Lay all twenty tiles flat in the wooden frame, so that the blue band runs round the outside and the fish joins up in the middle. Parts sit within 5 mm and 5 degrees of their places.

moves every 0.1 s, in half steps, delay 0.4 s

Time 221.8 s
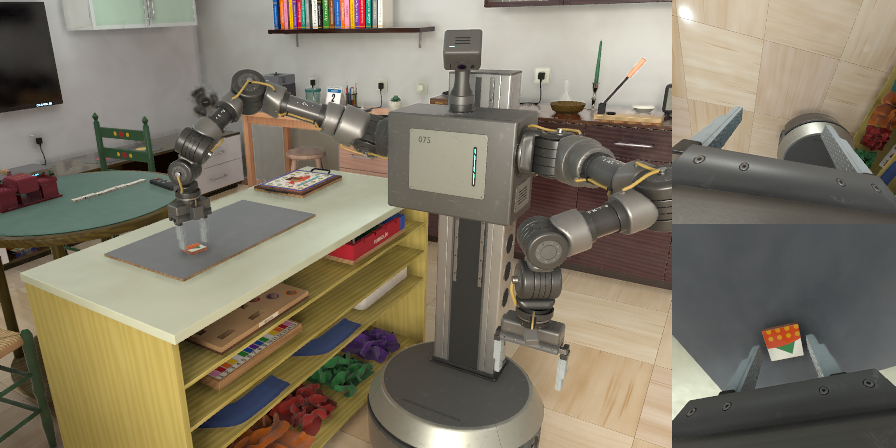C521 R394655629500600500569500572061e435553667 L592677495500600500417500556110e647584498

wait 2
R500500500500500500460
R500500500500500500460
R500500500500500500460
hold
R500500500500500500490
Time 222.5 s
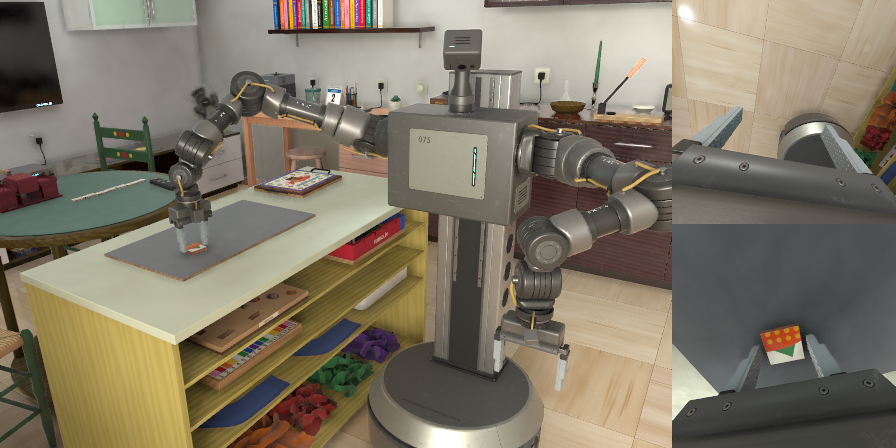C521 R394656629500600500569500572061e435554667 L592677495500600500417500556110e647584498

R500500500500500500490
R500500500500500500490
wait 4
R501488506
R504476514500502500500
R510472529500512500500
R516476544500522500500
R523480561500532500500
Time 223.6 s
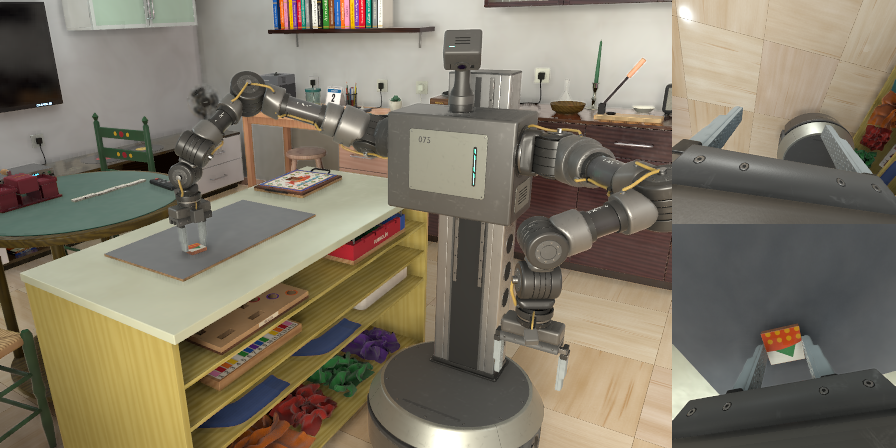C521 R394656629500600500569500572049e435554667 L592677495500600500417500556110e647584498

R526484574500536500500
R528488581501540498500
R528490584501540498500
R530490588501540498500
R531492586500540500500e530520590
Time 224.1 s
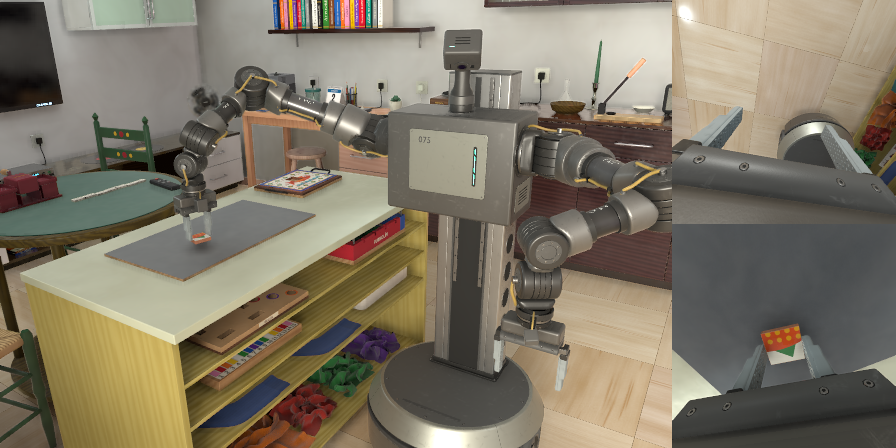C521 R397651638499600500579501562049e437551678 L592677495500600500417500556110e647584498

R531494586500540500500e538500578
R530494588501540498500e542488566
R530494588503540500500e546480562
R530494588503540500500
R530494588500540500500
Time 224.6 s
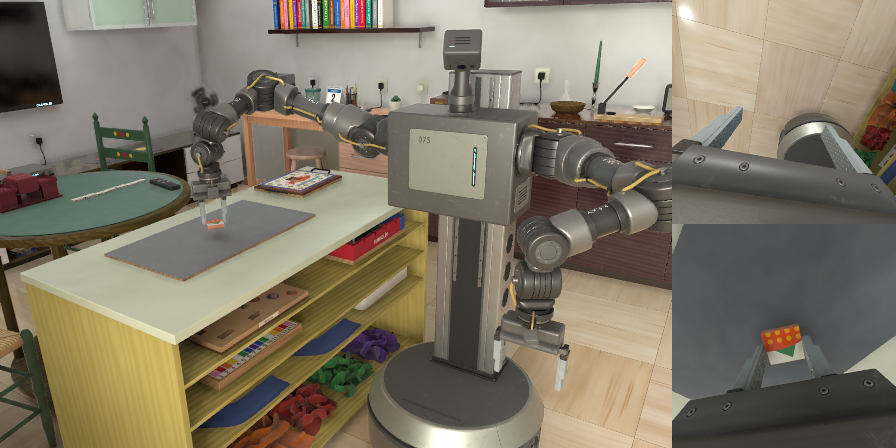C521 R405648660500600499595501530049e443556703 L592677495500600500417500556110e647585498

R531496586500538500500
R531496586500538500500
R530496588501540498500
R530496588501540498500
R530498588500540500500
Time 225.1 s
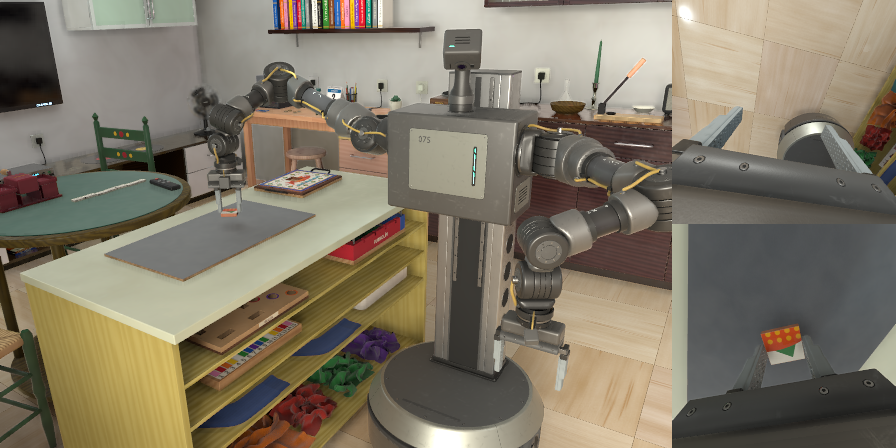C521 R413647682500600500600500494049e455551719 L592677495500600500417500556110e647584498

R530498588500540500500
R530496585500540500500
R530498585500540500500
R530498585500538500500
R530498588501538498500
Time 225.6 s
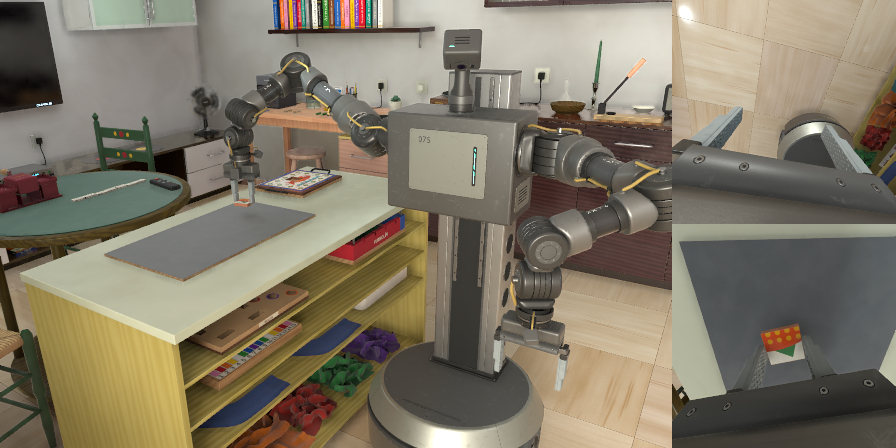C521 R421646705500600500591500459049e469545730 L592677495500600500417500556110e647584498

R530498588503540500500
R530500588502540501500
R530500585500540500500
R531500586500540500500
R531500586501540498500
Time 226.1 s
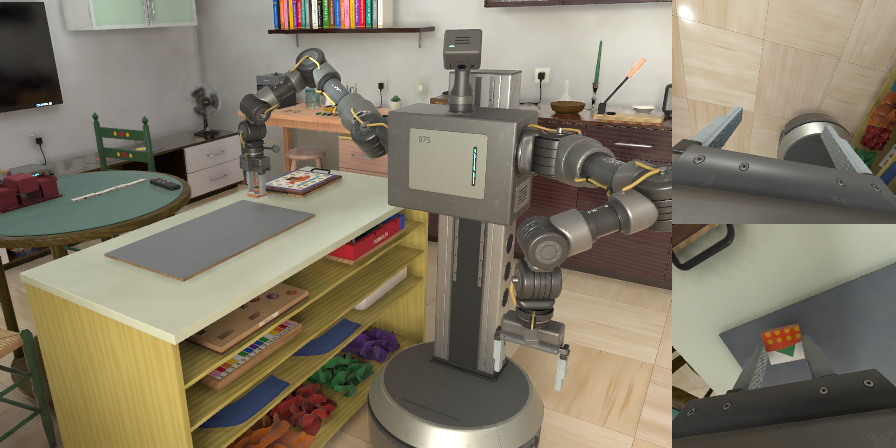C521 R428646728500600499571500430049e481544738 L592677495500600500417500556110e647584498

R530500585500538500500
R529500586500538500500
R530502588502540501500
R530504585501540498500
R530504585501540498500
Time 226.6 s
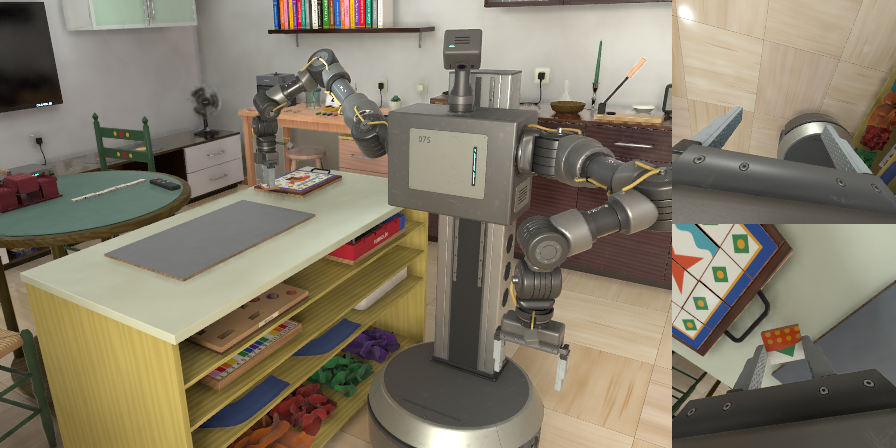C521 R436646750500600500542500409049e491545743 L592677495500600500417500556110e647584498

R530502585500540500500
R530504585502538501500
R530506585502538501500
R526508577501540498500
R522506566501540498500
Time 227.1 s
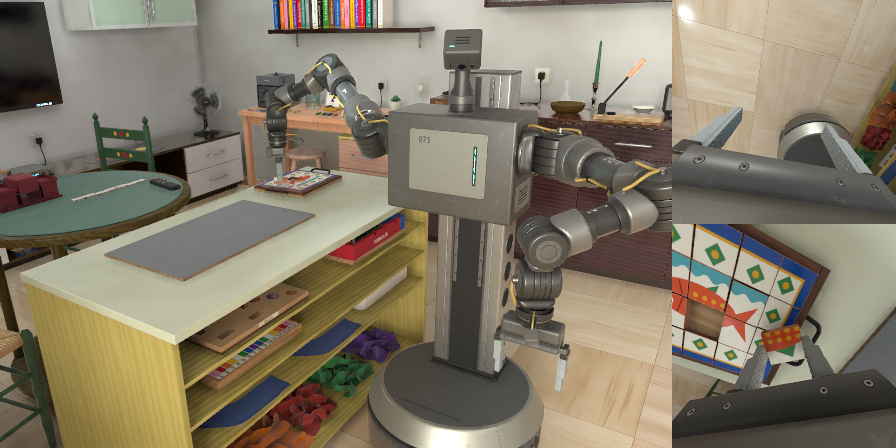C521 R444647773500600500507500400049e495550747 L592677495500600500417500556110e647584498

R518508555501540498500
R516510544500538500500
R510512529502532501500
R506512515502524501500
R502508507500514500500
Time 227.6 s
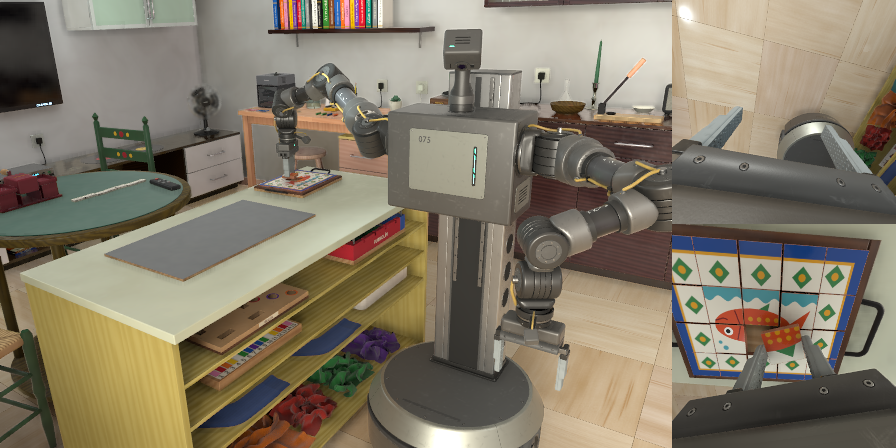C521 R451649794500600500471500404049e494558750 L592677495500600500417500556110e647584498

hold
R498500499
hold
hold
R500502500
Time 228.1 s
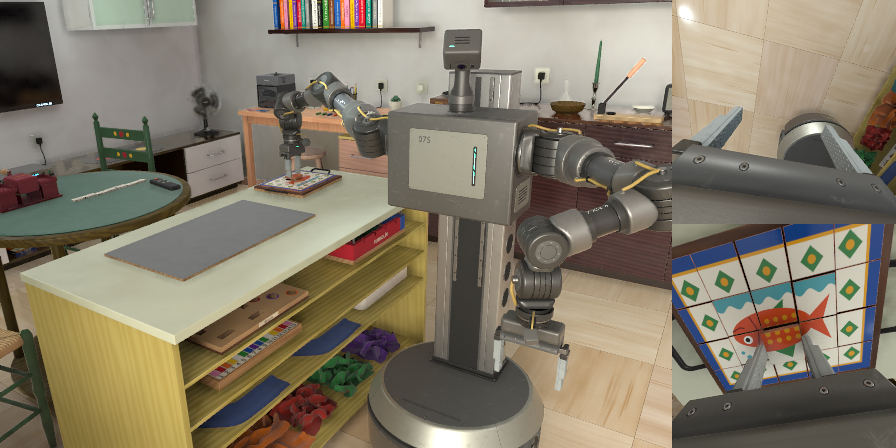C521 R453651800500600500448500415049e492564751 L592677495500600500417500556110e647584498

R500506500
R500510500
R500510500
R500510500
R500508500
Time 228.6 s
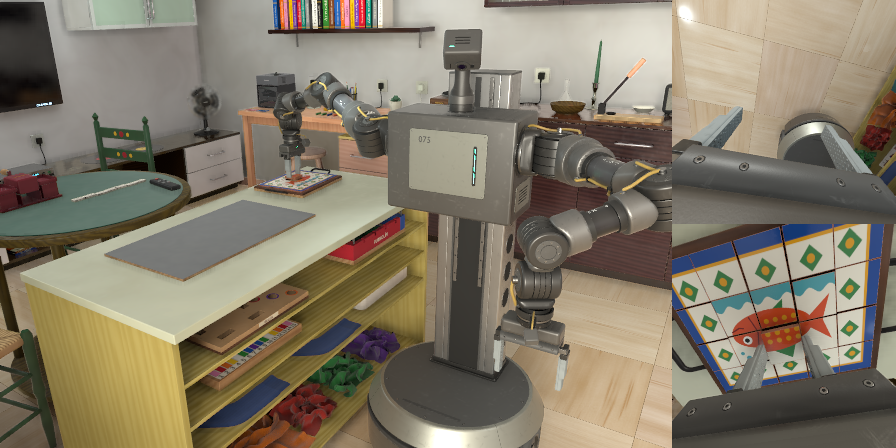C521 R453652800500600500448500415049e492564751 L592677495500600500417500556110e647584498

hold
R500502500
R501502498
hold
hold
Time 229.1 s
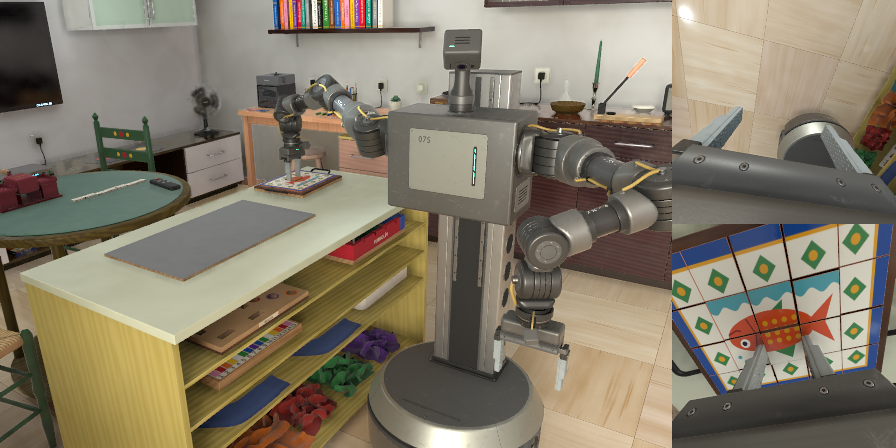C521 R453654800500600500448500415049e492566751 L592677495500600500417500556110e647584498

hold
R500498500500500500512
hold
R500500500
hold
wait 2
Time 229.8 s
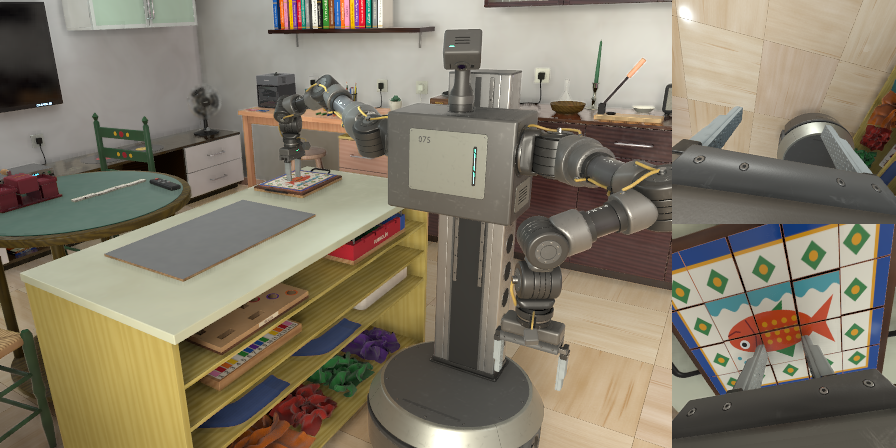C521 R453655800500600500448500415049e492566752 L592677495500600500417500556110e647584498

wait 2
R500486500
R500474500
R500480500e498478493
R500492500e499474492
Re496470489
Re492470488
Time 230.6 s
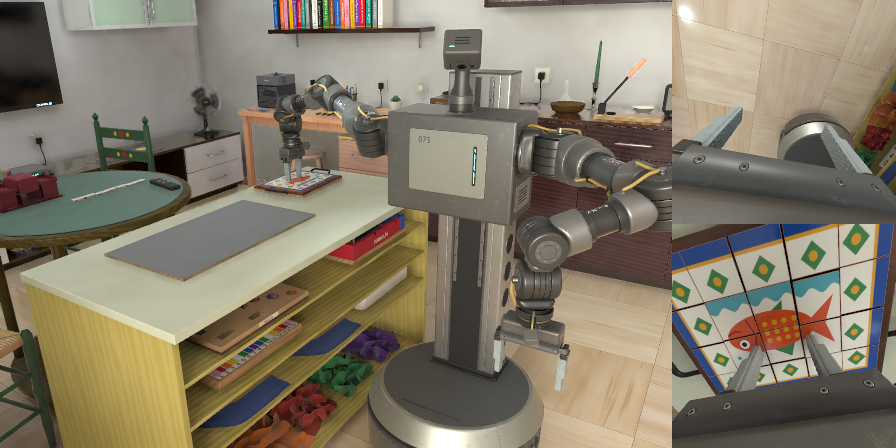C521 R453654800500600500448500415061e492566751 L592677495500600500417500556110e647584498

Re492474488
Re492476488
Re490478487
R500486500500500500540
R501456498500500500540
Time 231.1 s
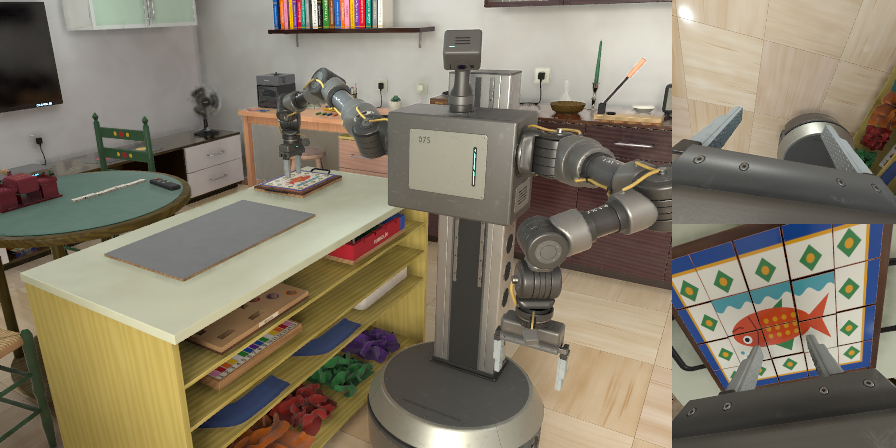C521 R453651800500600500448500415061e491559749 L592677495500600500417500556110e647584498

R505426494502500501540e507442478
R511408483500500500537
R518402468
R527412447
R535434433
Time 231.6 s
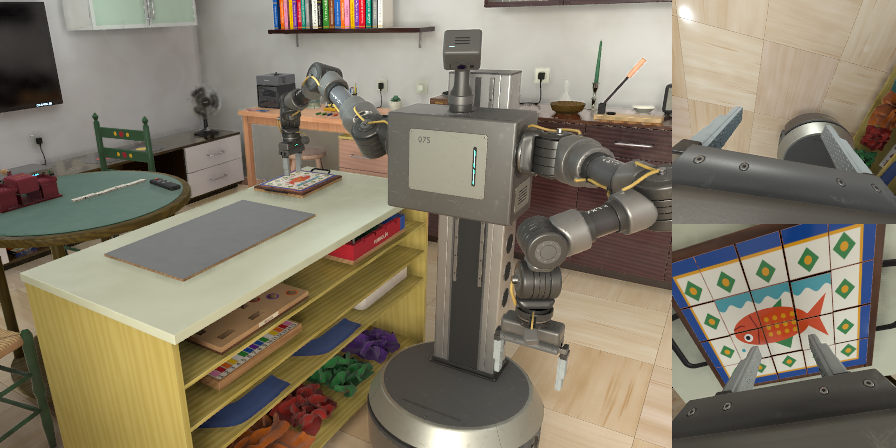C521 R453648800500600500448500415074e489553746 L592677495500600500417500556110e647584498

R539458429e547424460
R536478432500500500500e510428442
R534490435e474434426
R532494436e460450428
R524496450e468468447
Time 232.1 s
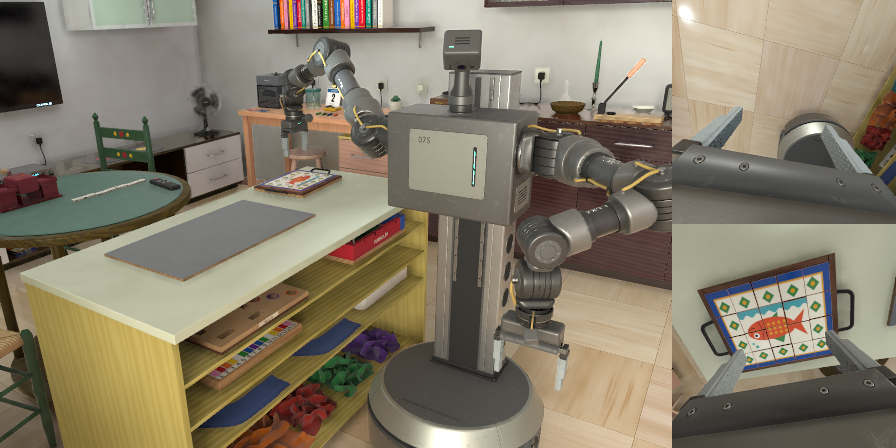C521 R459626790500600500448500415110e497531737 L592677495500600500417500556110e647585498

R519498466e479482465
R511500483e488492483
Re497498495
hold
hold
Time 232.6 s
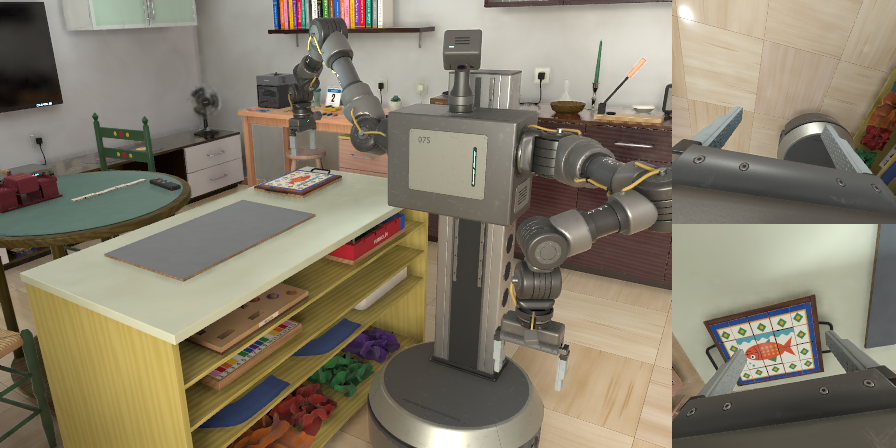C521 R467622773500600501448501415110e493516720 L592677495500600500417500556110e647585498

hold
hold
hold
hold
hold
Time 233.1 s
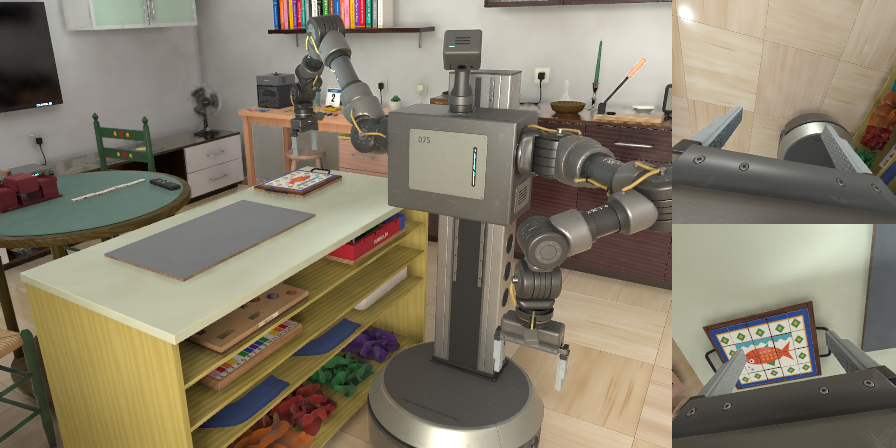C521 R468622771500600500448500415110e492515718 L592677495500600500417500556110e647585498

hold
hold
hold
hold
hold
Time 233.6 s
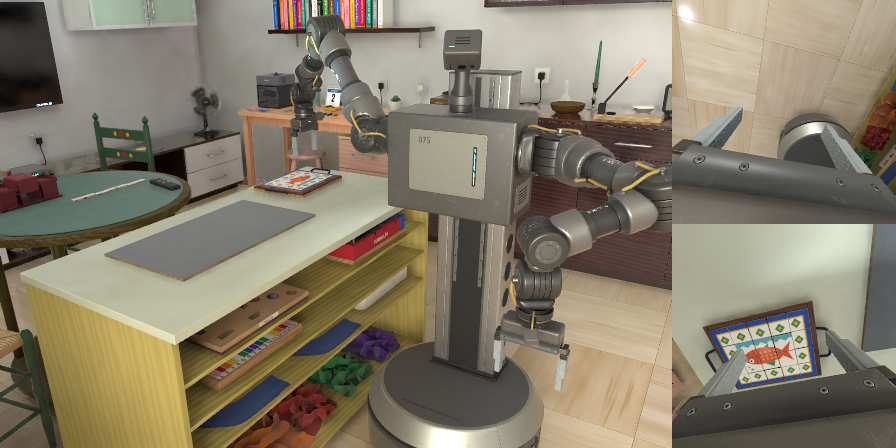C521 R468622771500600500448500415110e492515718 L592677495500600500417500556110e647584498

done
